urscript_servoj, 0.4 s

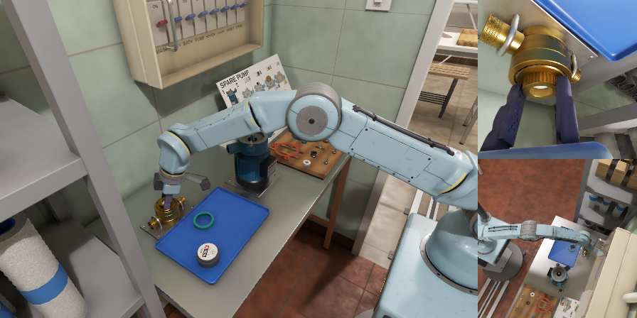R joints -18 62 7 55 -10 56 -53, 731 291 73, 18 26 -95, -83 56 0, 34. Torso joints 500. Camera 225 606 625, 50 -64 -59, -80 -60 -3
servoj([-0.3110, 1.0815, 0.1261, 0.9680, -0.1668, 0.9770, -0.9308])
rq_move(134)
set_torso([0.500])

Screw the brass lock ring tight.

servoj([-0.5151, 1.0971, -0.2101, 0.9375, -0.0811, 0.9460, -0.1567])
rq_move(252)
